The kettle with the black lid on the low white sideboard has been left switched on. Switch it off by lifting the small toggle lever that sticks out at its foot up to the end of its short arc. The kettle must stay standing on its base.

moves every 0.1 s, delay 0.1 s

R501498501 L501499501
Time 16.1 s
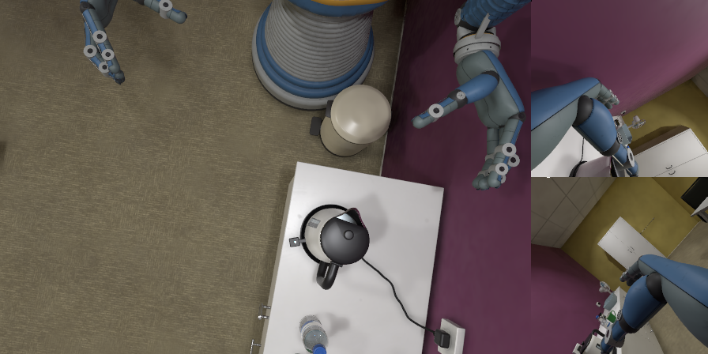C584 R433689347570506429430487430154t526483696i537667699m507668700r478668694e401592429 L596683286434496425425500566154t526517696i537333699m507332700r478331694e605589354

Ri499500500m500497500
Ri496500500m500469498r500484502
Ri493500499m501430477r500434490
Ri491500499m503414440r502406454
R502498501m503438433r504420417 L502499501
Rm503474452r504463426
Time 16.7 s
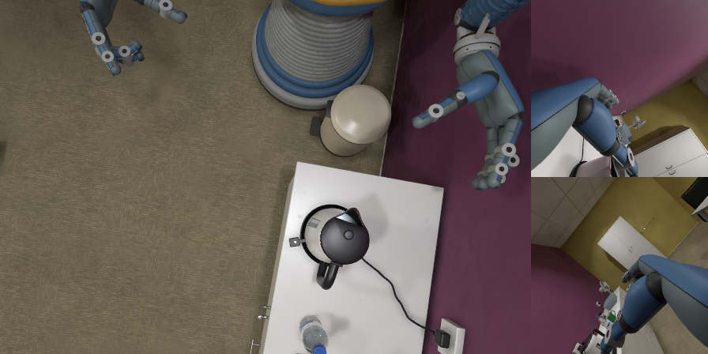C584 R433689347570507429430488430117t526483696i529667698m509583658r479584666e401592429 L596683286434496425425500566154t526517696i537333699m507332700r478331694e605589354

Rm501494481
Rm500498490r500500488
Rm500500493
hold
Rm500500498
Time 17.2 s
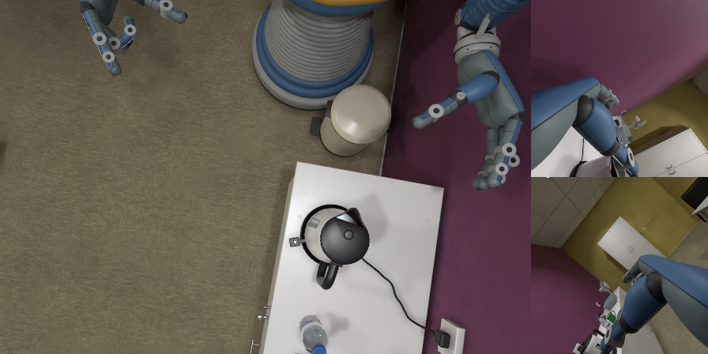C584 R433689347570507429430488430110t526482696i527667697m510570621r481564607e401592429 L596683286434496425425500566154t526517696i537333699m507332700r478331694e605589354

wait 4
R505502492500499502500t500503501i500489502
R510506482501497504500t500511502i500481502
R517512467502495508500t500512502i500483502
R522516456503494510500t500511500i500487500
R527520446504493513500t500510500i500488500
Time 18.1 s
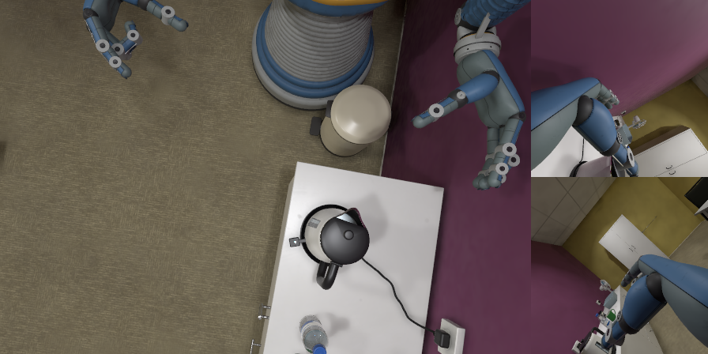C584 R435691343572509431432486428092t527492698i527649700m510570620r481564606e401593426 L596683286434496425425500566154t526517696i537333699m507332700r478331694e605589354

R530522440505493514500t500510500i500489500
R532524437505492515500t500512500i500488500
R533525436506492516500t500511500i500488500e539503446
R534526435505492516500t500510500i500489500e543504444
R535526435505493516500t500510500i500488500 L501498501
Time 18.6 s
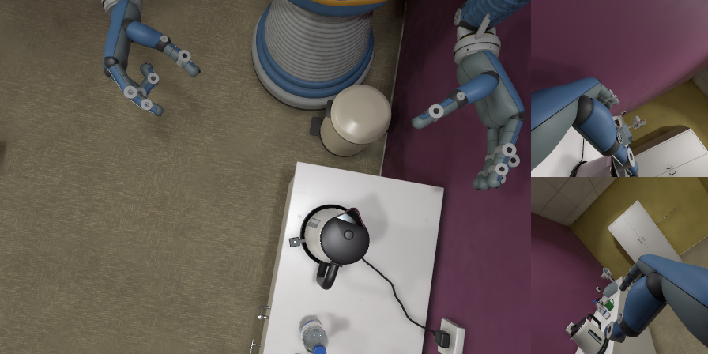C584 R445700324576522439442480421069t527507698i527633700m510570620r481564606e409595410 L596683285434496425425499566154t526517696i537333699m507332700r478331694e605589354

R536526435505493516500t500510500i500489500
R536526435505493516500t500510500i500495500
R536526435505493516500t500510500i500495500
R536526436505493516500t500510500
R537527436505494517500t500510500
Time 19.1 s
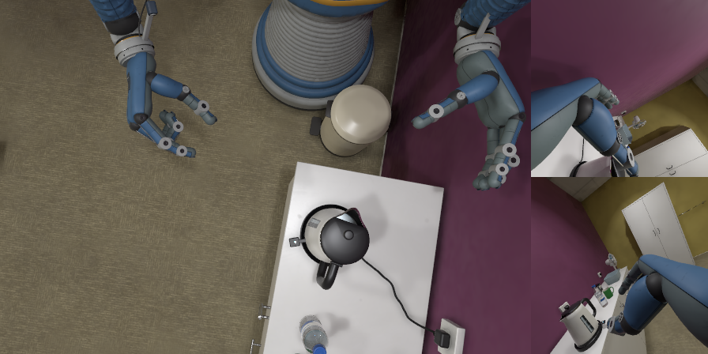C584 R457711300577540450457475413046t527522698i527619700m510570620r481564606e425598392 L596683285434496425425499566154t526517696i537333699m507332700r478331694e605588355

R538527436504494517500t500506499i500492499m500500498r500500499
R539528437504494517500t500503500i499499500m500501500r500501500e556521458
R540529438504494516500t500502500m500500501e556525459
R541529438504494516500r500500501
R541530439503494516500t500501500m500500501
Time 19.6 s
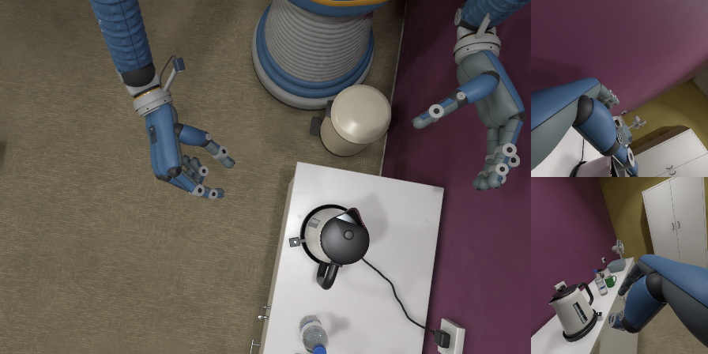C584 R470724276573558463473474407033t527533698i527614700m511570619r481565606e443604376 L596683285434496425425499566154t526517696i537333699m507332700r478331694e605588355

R542530440503493517500
R543532442503493517500
R544533443503494517500
R545534445502494516500
R544534449502494515500
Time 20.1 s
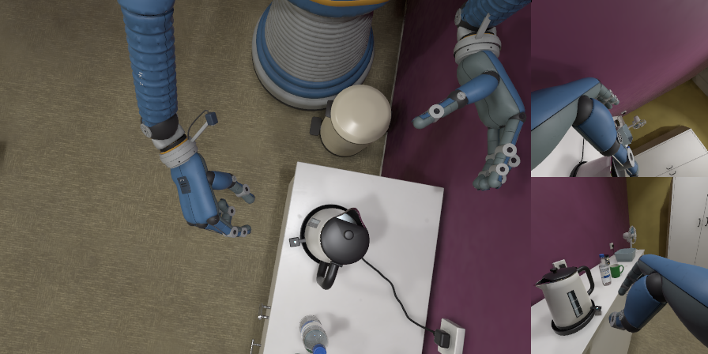C584 R485737254564573476490476403033t527534698i527616700m511570620r481565607e460616365 L596683285434496425425499566154t526517696i537333699m507332700r478331694e605588355

R543533454501495514500
R539530462501496513500
R535527470500497511500
R529521478499498509500
R522515485498499507500
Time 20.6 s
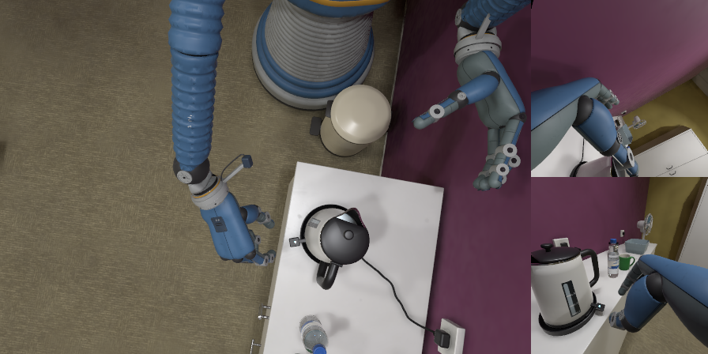C584 R501753235551585487505482402033t527534698i527616700m511570620r481565607e475634357 L597683285434496425425499566154t526517696i537333699m507332700r478331694e605588355

R514508492
R507503497498500503500
hold
hold
hold
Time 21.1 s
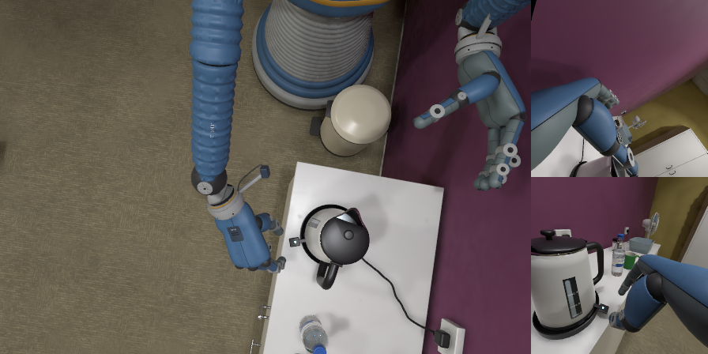C584 R506757231546588487508482402033t527534698i527616700m511570620r481565607e481639356 L597683285434496425425499566154t526517696i537333699m507332700r478331694e605588355

hold
R504504503t500501500i500499500
R509510504t500504499i500495499m500500498r500500498
R516518505t500504500i500496500m500501500r500500499
R520521505t500505500i501495500
R520520505i501496500m500500501r500500501
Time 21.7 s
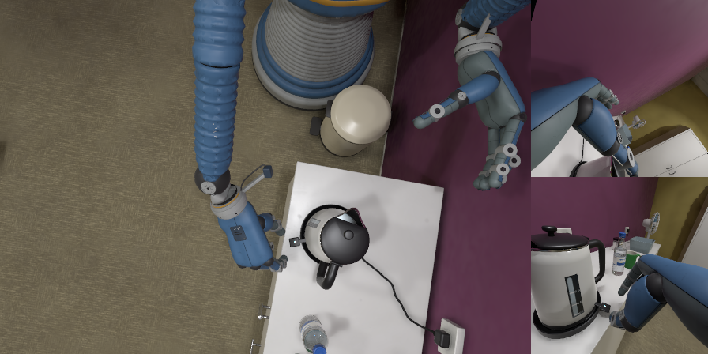C584 R508760231545588487508482402029t527537698i527613700m511570618r481565606e482641355 L597683285434496425425499566154t526517696i537333699m507332700r478331694e605588355

R518518505t500507500i501491500
R514514506t500511500i501488500
R510509505t500511500i501488500
Rt499510500i500495500
Rt500498500i500498500
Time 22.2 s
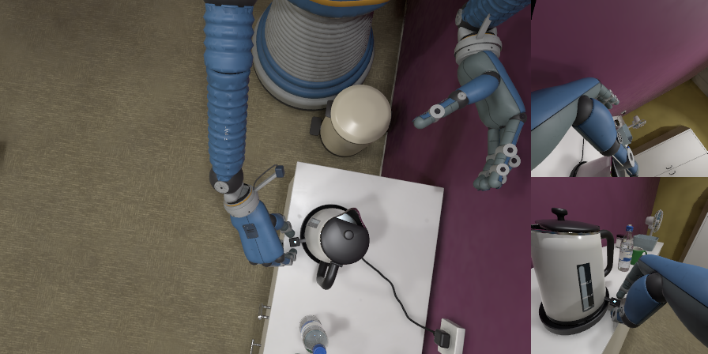C584 R515767232545588487508482402013t527547698i529602700m511570619r481565606e484645355 L597683285434496425425499566154t526517696i537333699m507332700r478331694e605588355

Rt500500499i500497499m500500499r500500499
Rt501503498i501494498m500500495r500500496
Rt501507498i501492498m500499495r500500495
Rm500499495r500500495
R499496503m500500495r500500495
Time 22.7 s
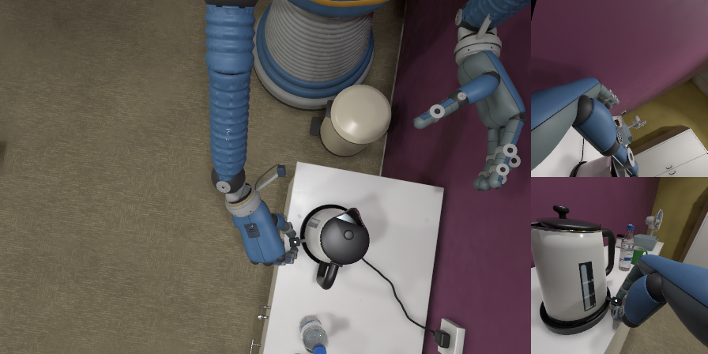C584 R516768232545588487508481402008t527549697i529597699m511570616r481565604e484646355 L597683285434496425425499566154t526517696i537333699m507332700r478331694e605588355

R499494503t500507499i501493498m500500495r500501495
R499492502m500500495r500501496
R499490502m500500495r500501496
R499490502m500500495r500501496
R499491502t501506498m500500495r500501496
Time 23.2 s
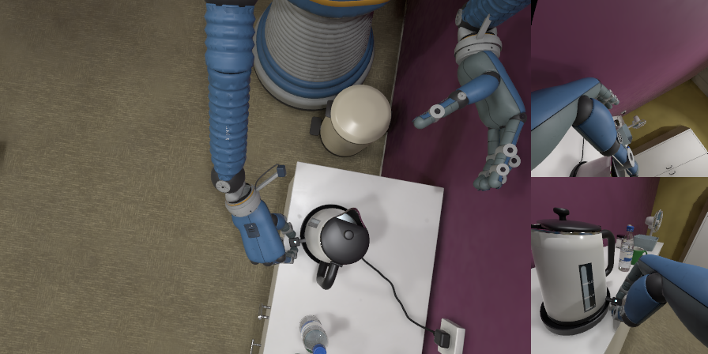C584 R515767232545588487508481402007t526550698i529597700m511570608r481566596e484645355 L597683285434496425425499566154t526517696i537333699m507332700r478331694e605588355

hold
Rm500501497r500502497
R500496503500500499500
R499496503m500502498r500502498
hold
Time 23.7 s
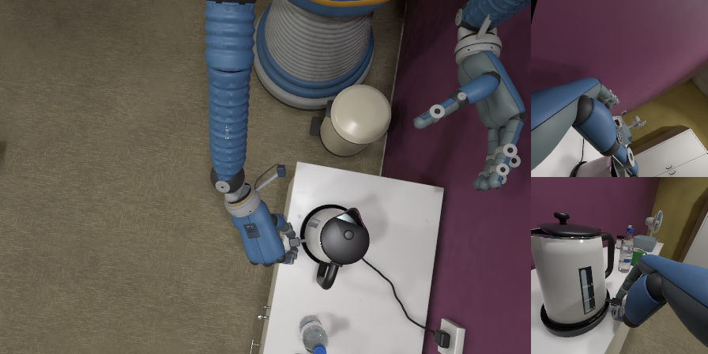C584 R515765232545588487508481402008t526550697i529596699m511571602r481568591e485644355 L597683285434496425425499566154t526517696i537333699m507332700r478331694e605588355

hold
R499497502t501503499i500497499
R498498502t500501500i500501500m500499501
R497498502t500499500i500502500
R496497502i500501500
R494496501t500498500i500501500
R490494501t500500499
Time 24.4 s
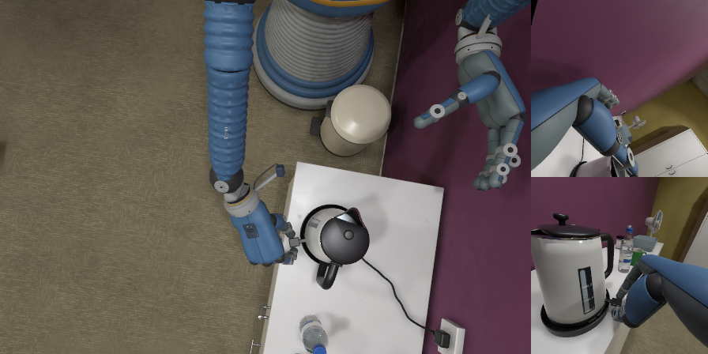C584 R515765232546588487508481402010t525548697i529598700m511571602r481569590e484644355 L597683285434496425425499566154t526517696i537333699m507332700r478331694e605588355

R481487500t500490500i498511500m500500503r500498505
R470478499t501489500i498511500m500496507r500496510
R459465500t501491501i498510500m500499511r500496510
R453454502t501498501m500500507r500498510
R455451504i500501500m500500504r500500507
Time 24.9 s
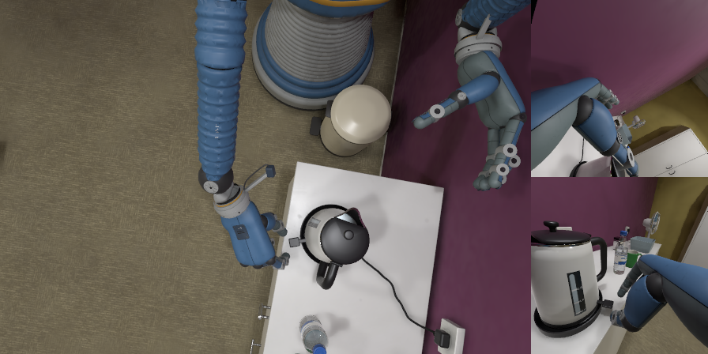C584 R508760231546588486507481402025t526538697i527609700m511568609r481565599e481641355 L597683285434496425425499566154t526517696i537333699m507332700r478331694e605588354

R463454505t500502500m499500504r500500505
R476468505
Rm500500504
Rm500501504
hold
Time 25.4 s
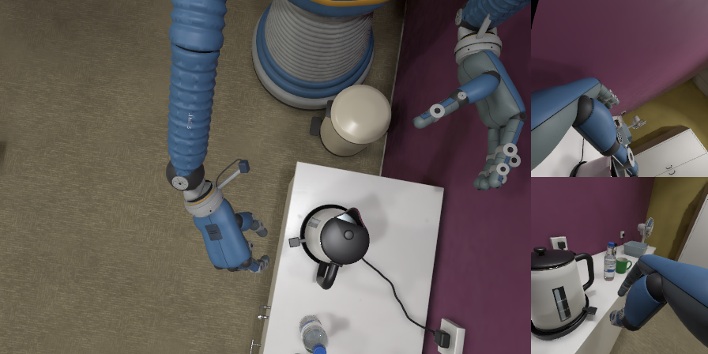C584 R495746232546588486507481402025t526539698i528611700m511569615r481565606e476630358 L597683286434496425425499566154t526517696i537333699m507332700r478331694e605589354

hold
Rm500501502
Rm500501501
hold
R499497502
R499496503
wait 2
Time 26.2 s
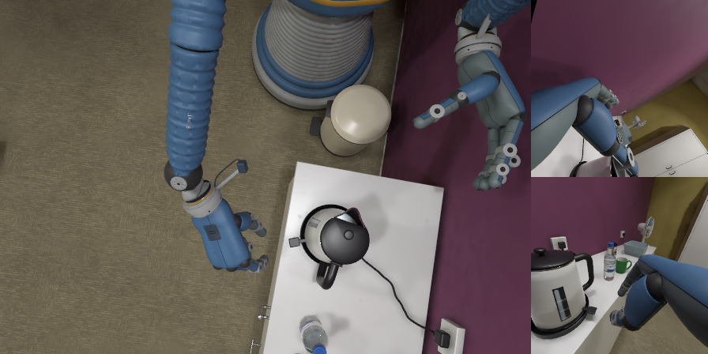C584 R494745232546588487508481402026t526539698i528611700m511570619r481565606e476630358 L597683285434496425425499566154t526517696i537333699m507332700r478331694e605588355

hold
hold
hold
hold
hold
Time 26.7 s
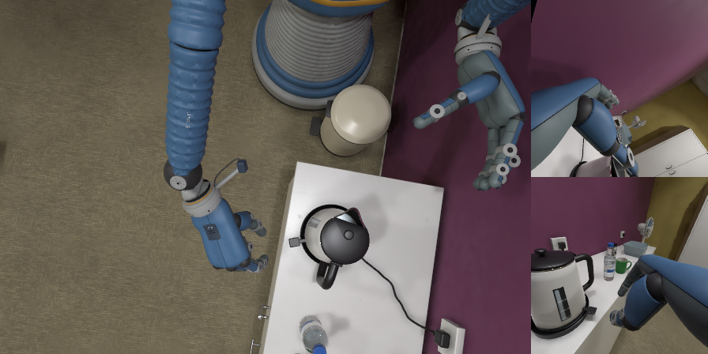C584 R494745232546588487508481402026t526539698i528611700m511570619r481565606e476630358 L597683285434496425425499566154t526517696i537333699m507332700r478331694e605588355

hold
hold
hold
hold
hold
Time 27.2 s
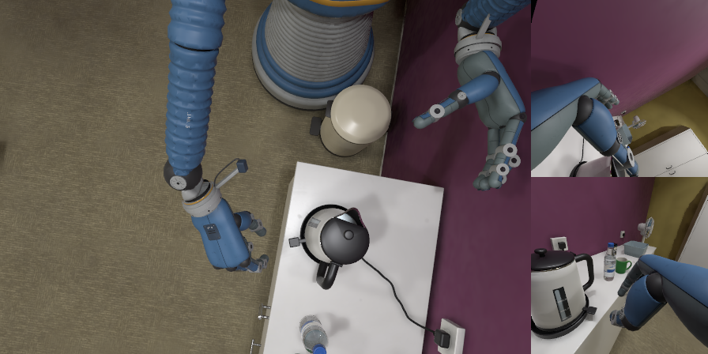C584 R494745233546588487508481402026t526539698i528611700m511570619r481565606e476630358 L597683285434496425425499566154t526517696i537333699m507332700r478331694e605588355

done
